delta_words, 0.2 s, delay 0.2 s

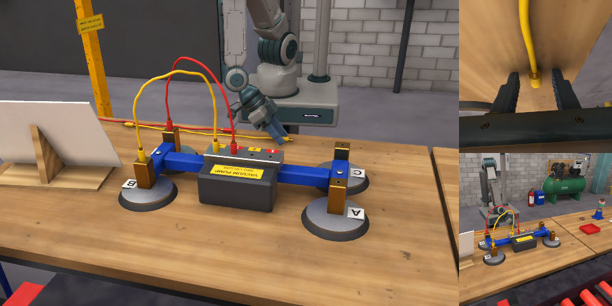R 133 591 1139, 60 79 -16, 27 -1 96, 40. Base. Camera 606, -2 49 87, 100 4 0

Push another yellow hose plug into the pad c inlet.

R down 3 tipaway 0 close 40 B500500500
